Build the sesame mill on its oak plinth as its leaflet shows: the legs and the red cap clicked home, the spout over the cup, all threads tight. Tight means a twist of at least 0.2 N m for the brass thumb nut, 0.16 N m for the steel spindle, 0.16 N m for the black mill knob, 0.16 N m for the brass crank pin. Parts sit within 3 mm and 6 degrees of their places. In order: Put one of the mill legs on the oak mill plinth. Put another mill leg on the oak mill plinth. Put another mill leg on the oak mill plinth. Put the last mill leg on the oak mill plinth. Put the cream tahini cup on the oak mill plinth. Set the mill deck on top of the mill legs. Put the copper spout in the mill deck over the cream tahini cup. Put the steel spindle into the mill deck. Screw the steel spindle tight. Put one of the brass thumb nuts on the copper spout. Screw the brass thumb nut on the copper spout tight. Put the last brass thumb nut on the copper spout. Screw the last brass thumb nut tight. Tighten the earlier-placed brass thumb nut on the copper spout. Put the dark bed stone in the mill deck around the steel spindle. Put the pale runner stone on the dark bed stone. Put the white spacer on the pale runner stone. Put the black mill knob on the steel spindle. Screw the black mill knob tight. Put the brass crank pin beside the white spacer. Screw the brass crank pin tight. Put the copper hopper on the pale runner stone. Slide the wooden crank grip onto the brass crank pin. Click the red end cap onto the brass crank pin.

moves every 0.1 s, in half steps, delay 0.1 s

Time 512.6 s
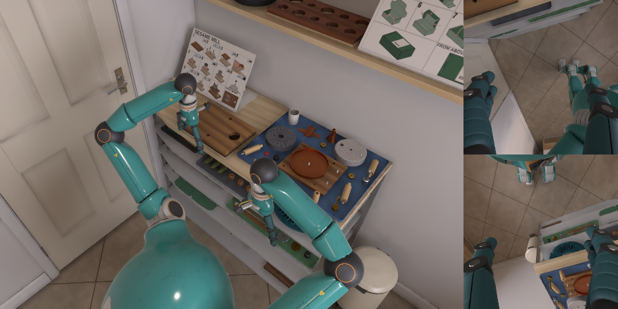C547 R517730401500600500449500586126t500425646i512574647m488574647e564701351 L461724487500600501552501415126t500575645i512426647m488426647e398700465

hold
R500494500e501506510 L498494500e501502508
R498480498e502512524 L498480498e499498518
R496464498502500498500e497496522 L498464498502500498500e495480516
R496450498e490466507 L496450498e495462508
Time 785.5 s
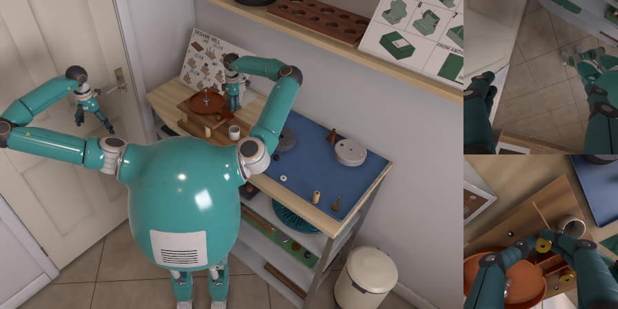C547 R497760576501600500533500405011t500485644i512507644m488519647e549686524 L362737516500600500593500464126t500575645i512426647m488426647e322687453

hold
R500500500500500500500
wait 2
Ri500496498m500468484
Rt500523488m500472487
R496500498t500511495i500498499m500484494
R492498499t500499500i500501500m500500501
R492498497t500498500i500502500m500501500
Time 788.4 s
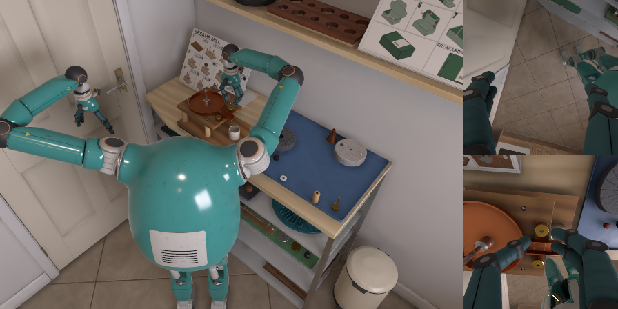C547 R496750575500600500587500450029t500477645i512523646m488523647e550686524 L362737516500600500593500464126t500575645i512426647m488426647e322687454

R498508498502436500500
R500514500500452500500
R500514500500472500500
R500512500500488500500
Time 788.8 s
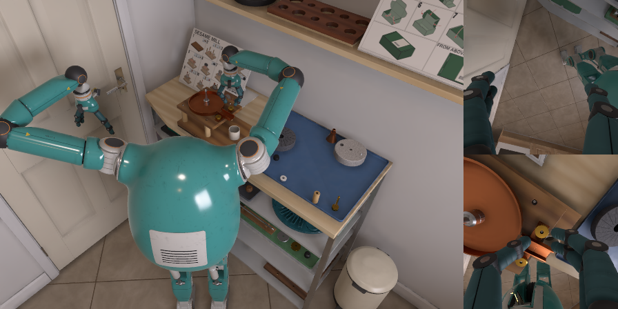C547 R495752575500600500599500490029t500477645i512523646m488523647e551687524 L362737516500600500593500464126t500575645i512426647m488426647e322687454

hold
hold
R500500500
R500508500
R500516500
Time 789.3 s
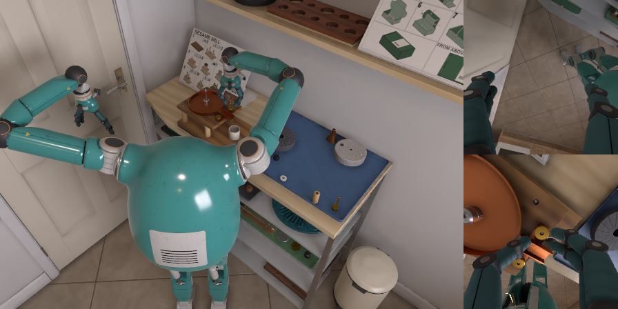C547 R495753575500600500600500493029t500477645i512523646m488523647e551688524 L362737516500600500593500464126t500575645i512426647m488426647e322687453

R500526500
R500532500
R500528500
R500518500
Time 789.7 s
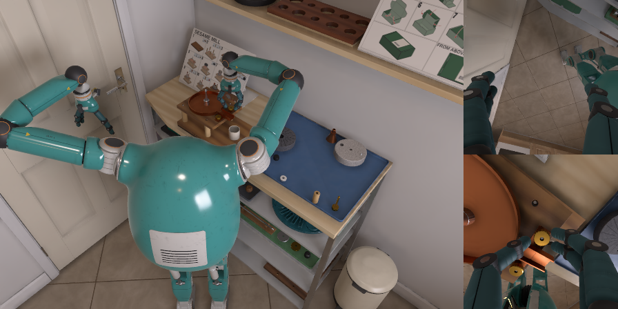C547 R495759575500600500600500493029t500477645i512523646m488523647e551691525 L362737516500600500593500464126t500575645i512426647m488426647e322687454

R500508500
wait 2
Rt500504500i500496500m500496500
Ri500495500m500495500
Rt500504500m500495500
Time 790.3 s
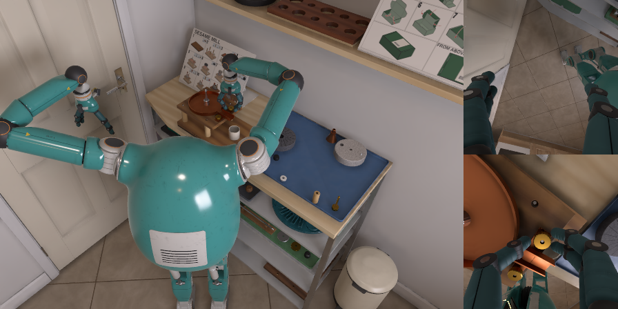C547 R495760575500600500600500493028t500477645i512522646m488522647e551692525 L362737516500600500593500464126t500575645i512426647m488426647e322687454

Rt500504500i500495500m500495500
Rt500504500i500495500m500499500
Rt500499500i500495500
Rt500505498i500496498m500495498
Rt500516493i500489495m500486495
R500502500500502500500t500522490i500485493m500482493
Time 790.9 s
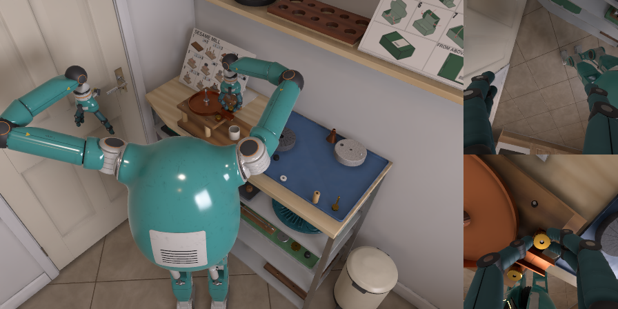C547 R495760575500600500600500493019t500481645i512516647m488518647e551692525 L362737516500600500593500464126t500575645i512426647m488426647e322687454

R500500500500514500500t500520491i500486494
R500500500500526500500t500520491
R500500502500532500500i500486495
R500500502500534500500t500523489i500484493m500481492
